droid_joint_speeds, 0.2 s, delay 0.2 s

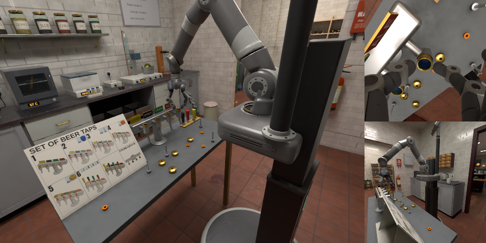R joints -3 30 -10 105 -7 53 112, 589 -41 1023, 0 0 -100, -71 -70 0, 28, tips 0 -28 176, 30 99 174, 0 24 178, -30 102 174. Torso joints 846. Base. Camera -190 668 1392, 66 -62 -42, -70 -71 -6

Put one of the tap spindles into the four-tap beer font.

[0.02, -0.24, -0.04, 0.25, -0.02, -0.02, -0.05, 0.79, 0.000, 0.000, 0.000, 0.000, 0.035, -0.031, 0.000, 0.000, 0.000, 0.000, 0.035, -0.029, 0.000, 0.000, 0.000, 0.00]
